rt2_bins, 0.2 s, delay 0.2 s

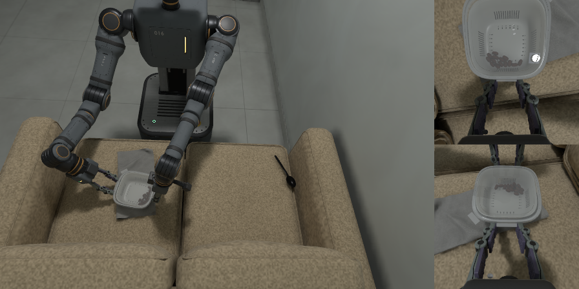R 623 -194 52, 11 62 -77, 98 -18 0, 38. L 652 -26 55, 0 -23 -97, -99 16 -4, 38. Camera 1029 100 1033, -52 9 -85, 2 100 9

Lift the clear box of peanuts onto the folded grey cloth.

0 128 127 127 128 128 127 187 128 128 127 129 128 128 188
